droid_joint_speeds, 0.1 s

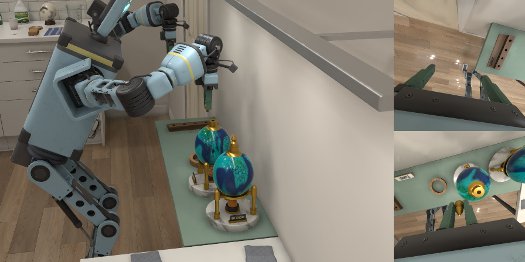R joints 137 64 -85 96 102 -111 35, 476 -403 1094, -1 0 -100, 0 -100 0, 21. L joints 141 63 -90 112 -72 105 -128, 435 319 1079, 0 0 -100, 0 -100 0, 110. Torso joints 397. Base. Camera 176 -1940 1694, 15 90 -41, 99 -17 -1

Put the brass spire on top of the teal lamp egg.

[-0.05, 0.10, -0.02, -0.27, -0.17, 0.00, -0.41, 1.00, 0.00, 0.00, 0.00, -0.01, 0.00, 0.00, -0.01, 0.00, -0.001, 0.000, 0.000, 0.00]
